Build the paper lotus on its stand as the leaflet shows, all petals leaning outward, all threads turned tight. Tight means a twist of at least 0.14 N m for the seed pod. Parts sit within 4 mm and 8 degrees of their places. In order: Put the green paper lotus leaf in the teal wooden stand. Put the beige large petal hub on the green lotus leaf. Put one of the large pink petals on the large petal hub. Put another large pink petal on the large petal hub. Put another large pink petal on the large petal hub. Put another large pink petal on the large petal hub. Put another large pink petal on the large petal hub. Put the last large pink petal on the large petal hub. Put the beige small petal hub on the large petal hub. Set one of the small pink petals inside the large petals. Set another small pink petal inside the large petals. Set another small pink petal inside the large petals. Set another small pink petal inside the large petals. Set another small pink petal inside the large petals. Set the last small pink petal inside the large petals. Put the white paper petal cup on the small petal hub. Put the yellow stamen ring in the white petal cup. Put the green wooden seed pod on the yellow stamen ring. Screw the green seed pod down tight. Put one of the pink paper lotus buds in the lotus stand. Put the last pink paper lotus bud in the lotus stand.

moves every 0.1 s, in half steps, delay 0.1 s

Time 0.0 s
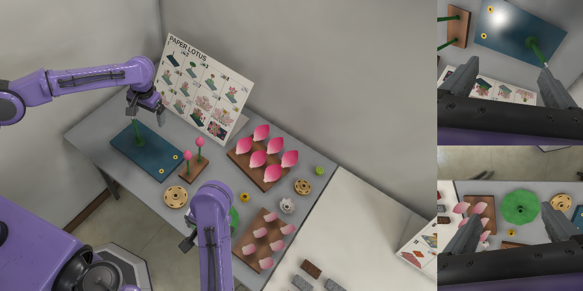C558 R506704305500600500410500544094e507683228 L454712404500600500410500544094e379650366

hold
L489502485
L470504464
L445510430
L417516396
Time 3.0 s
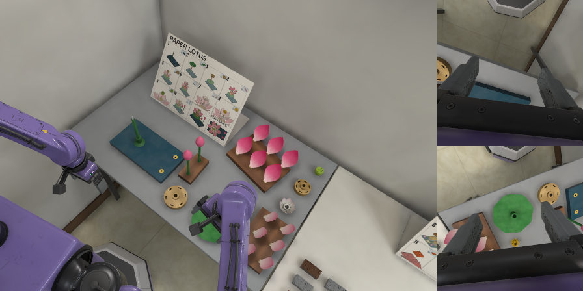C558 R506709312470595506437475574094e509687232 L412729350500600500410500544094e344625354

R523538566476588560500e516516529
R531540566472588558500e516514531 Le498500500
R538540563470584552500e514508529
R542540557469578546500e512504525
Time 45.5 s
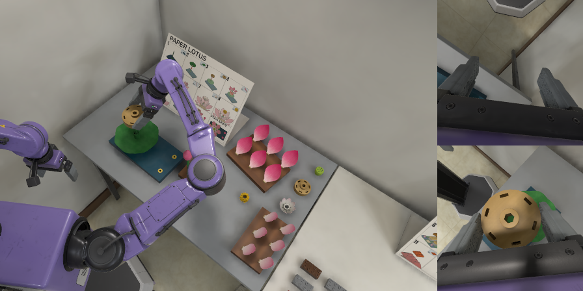C558 R440709405441579484474501597087e502674336 L387729356500600500401500511094e321625336

R482538527
hold
hold
hold
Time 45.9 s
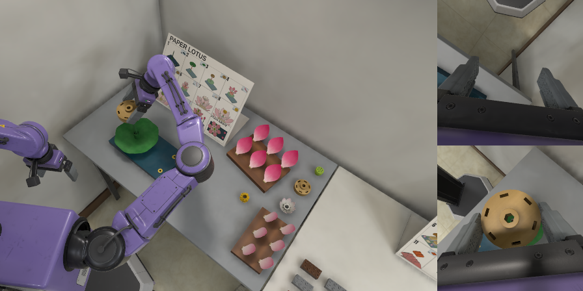C558 R435714412441579483472500596087e496675342 L387729355500600500401500511094e321625336

hold
hold
R500512498
R500524498
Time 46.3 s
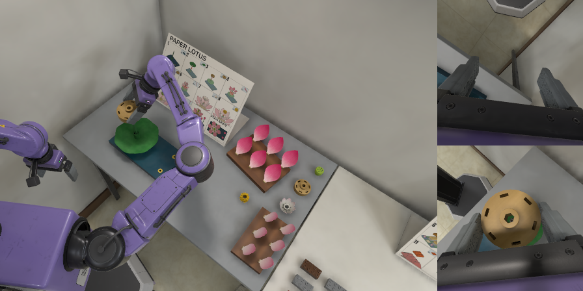C558 R435715412441579483472500596087e496675342 L387729355500600500401500511094e321625336

R500536498
R500542500500500502500
R500544500
R500548500e504522502
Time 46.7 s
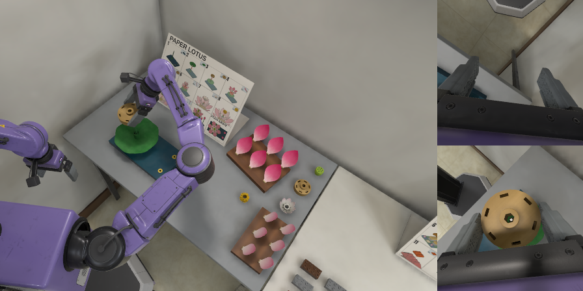C558 R435719412441579483472500596087e497677342 L387729355500600500401500511094e321625336

R500556500e504526502
R500566500e504532502
R500580500e502538506
R500590500
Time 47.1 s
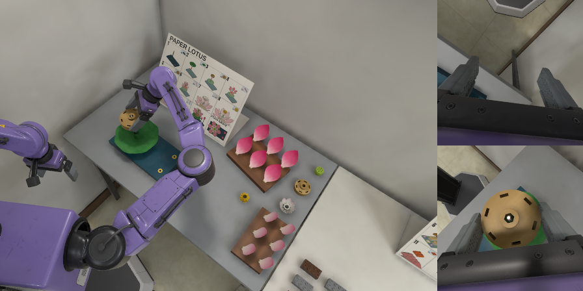C558 R435728412441579483472500596087e497680343 L387729355500600500401500511094e321625336

R500592498
R500584498
R500558498
hold
